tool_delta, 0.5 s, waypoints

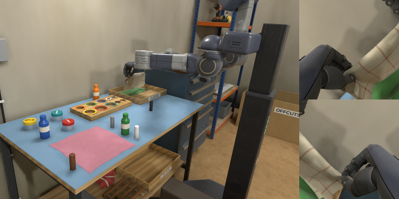R -20 333 1604, -33 91 24, -86 -40 32, 3, tips 15 34 123, 21 47 124, 4 55 124, -12 47 122, -28 49 109. L -118 346 1453, -33 91 24, 57 40 -72, 0, tips 15 -43 125, 20 -56 125, 3 -51 126, -12 -47 122, -27 -49 110. Base. Camera 501, 2 33 94, 100 -7 0

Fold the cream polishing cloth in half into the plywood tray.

R503488509501500500497t501510497i499492496m500500501r500500500l500501500 L502511509499500500500t502485494i500507497m501506497r500499500l500500500 B500500500
